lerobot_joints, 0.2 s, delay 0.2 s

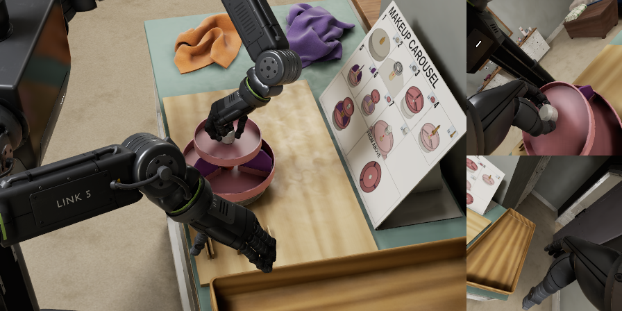R joints -4 118 16 121 94 -55 44, 463 -320 377, 0 0 -100, 100 0 0, 81, tips 13 -10 103, 18 89 104, 3 90 105, -11 90 102, -24 88 86. L joints 104 32 -128 94 134 -80 -130, 415 161 149, 0 0 -100, 99 12 0, 24, tips 11 -19 105, 20 -57 105, 5 -56 105, -9 -36 47, -18 -35 43. Torso joints 831. Base. Camera 517 -969 1205, -6 71 -70, 100 8 0
{"right_j1.pos": -4.2, "right_j2.pos": 117.7, "right_j3.pos": 16.1, "right_j4.pos": 121.5, "right_j5.pos": 94.5, "right_j6.pos": -55.5, "right_j7.pos": 43.9, "right_grip.pos": 100, "right_thumb_x.pos": 12.5, "right_thumb_y.pos": -10.4, "right_thumb_z.pos": 103.3, "right_index_x.pos": 17.7, "right_index_y.pos": 89.0, "right_index_z.pos": 104.3, "right_middle_x.pos": 3.3, "right_middle_y.pos": 89.6, "right_middle_z.pos": 105.3, "right_ring_x.pos": -10.5, "right_ring_y.pos": 89.9, "right_ring_z.pos": 102.2, "right_little_x.pos": -23.7, "right_little_y.pos": 87.8, "right_little_z.pos": 85.8, "left_j1.pos": 104.1, "left_j2.pos": 31.9, "left_j3.pos": -128.1, "left_j4.pos": 93.8, "left_j5.pos": 134.0, "left_j6.pos": -80.4, "left_j7.pos": -130.1, "left_grip.pos": 30, "left_thumb_x.pos": 11.2, "left_thumb_y.pos": -19.3, "left_thumb_z.pos": 104.7, "left_index_x.pos": 19.7, "left_index_y.pos": -56.8, "left_index_z.pos": 105.2, "left_middle_x.pos": 4.7, "left_middle_y.pos": -56.0, "left_middle_z.pos": 105.1, "left_ring_x.pos": -8.7, "left_ring_y.pos": -35.5, "left_ring_z.pos": 47.2, "left_little_x.pos": -18.0, "left_little_y.pos": -34.8, "left_little_z.pos": 42.9, "t1.pos": 831.5, "forward.pos": 0.0, "left.pos": 0.0, "turn_left.pos": 0.0}

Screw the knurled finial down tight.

{"right_j1.pos": -4.4, "right_j2.pos": 117.8, "right_j3.pos": 16.1, "right_j4.pos": 121.4, "right_j5.pos": 94.5, "right_j6.pos": -55.4, "right_j7.pos": 43.9, "right_grip.pos": 100, "right_thumb_x.pos": 12.5, "right_thumb_y.pos": -10.3, "right_thumb_z.pos": 103.3, "right_index_x.pos": 17.8, "right_index_y.pos": 89.0, "right_index_z.pos": 104.3, "right_middle_x.pos": 3.3, "right_middle_y.pos": 89.6, "right_middle_z.pos": 105.3, "right_ring_x.pos": -10.6, "right_ring_y.pos": 89.9, "right_ring_z.pos": 102.2, "right_little_x.pos": -23.7, "right_little_y.pos": 87.8, "right_little_z.pos": 85.8, "left_j1.pos": 104.0, "left_j2.pos": 32.0, "left_j3.pos": -128.1, "left_j4.pos": 93.7, "left_j5.pos": 134.4, "left_j6.pos": -80.2, "left_j7.pos": -129.3, "left_grip.pos": 42, "left_thumb_x.pos": 12.3, "left_thumb_y.pos": -13.6, "left_thumb_z.pos": 104.8, "left_index_x.pos": 19.6, "left_index_y.pos": -62.5, "left_index_z.pos": 105.3, "left_middle_x.pos": 4.6, "left_middle_y.pos": -62.0, "left_middle_z.pos": 105.2, "left_ring_x.pos": -8.9, "left_ring_y.pos": -35.7, "left_ring_z.pos": 46.9, "left_little_x.pos": -17.6, "left_little_y.pos": -34.9, "left_little_z.pos": 43.0, "t1.pos": 831.5, "forward.pos": 0.0, "left.pos": 0.0, "turn_left.pos": 0.0}
